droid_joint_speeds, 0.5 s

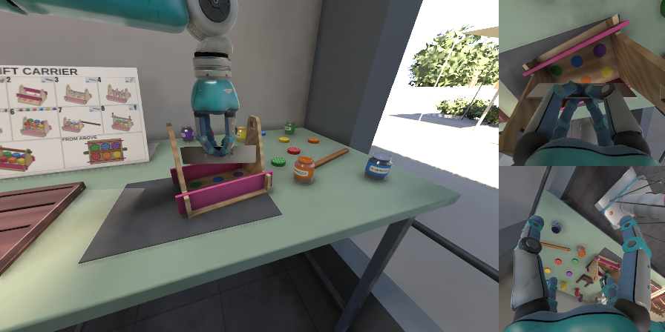R joints 124 87 -92 113 -56 98 141, 364 -318 317, 0 0 -100, 0 100 0, 126, tips 0 -73 123, 72 0 123, 0 72 123, -72 0 123. L joints 89 21 -75 74 -92 88 21, 485 5 75, 0 1 -100, 64 -77 -1, 2, tips 0 8 122, 8 0 122, 0 -8 122, -8 0 122. Torso joints 395. Base. Head -8 27. Camera 168 -12 199, 88 -12 -46, -14 -99 0

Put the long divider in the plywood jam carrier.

[0.00, 0.00, 0.00, 0.00, 0.00, 0.00, 0.00, 0.00, 0.000, 0.000, 0.000, 0.000, 0.000, 0.000, 0.000, 0.000, 0.000, 0.000, 0.000, 0.000, -0.08, -0.02, -0.05, 0.02, -0.08, -0.09, 0.38, 1.00, 0.000, 0.000, 0.000, 0.000, 0.000, 0.000, 0.000, 0.000, 0.000, 0.000, 0.000, 0.000, 0.000, 0.000, 0.000, 0.000, 0.00, 0.00]
